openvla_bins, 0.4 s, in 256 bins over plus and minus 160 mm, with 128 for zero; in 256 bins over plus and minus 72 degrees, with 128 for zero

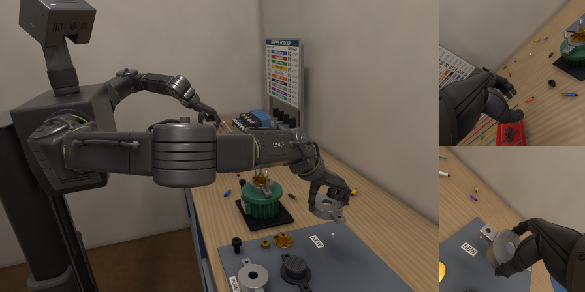R 268 144 732, 10 92 37, 97 -17 17, 69, tips 12 -1 105, 20 80 106, 5 80 105, -8 35 47, -18 35 42. L -38 -68 1158, 9 92 37, -97 17 -17, 32, tips 12 -17 104, 20 -61 105, 5 -62 105, -8 -34 56, -18 -33 50. Base. Camera 604, -9 -92 -37

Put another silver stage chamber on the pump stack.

93 85 170 128 128 128 170 128 128 128 128 128 128 128 128 128 128 128 128 128 128 128 128 128 128 128 128 128 100 128 128 128 128 128 128 128 128 128 128 128 128 128 128 128 128 128 128
